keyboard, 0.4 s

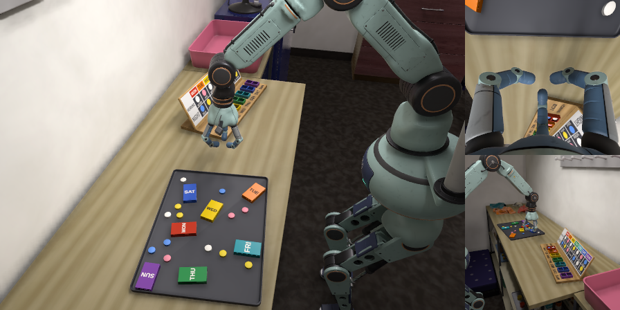R -27 662 843, 0 100 -1, -81 0 58, 27, tips 0 -21 133, 19 11 133, -18 11 133. Base. Camera 741, 0 64 77, 100 0 0

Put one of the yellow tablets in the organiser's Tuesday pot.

> d2 f3 s97
